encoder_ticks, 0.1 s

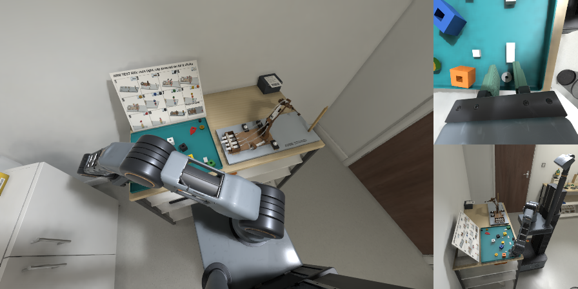R joints -57 58 69 -17 73 147, 383 403 23, 6 -42 -91, -99 -14 0, 28. Torso joints 466. Base. Camera 8 145 682, 54 -17 -82, -30 -95 0
1399,2705,2836,1856,2880,3717,28,466,0,0,2048

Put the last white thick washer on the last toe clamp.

1399,2707,2834,1856,2880,3717,0,466,0,0,2048
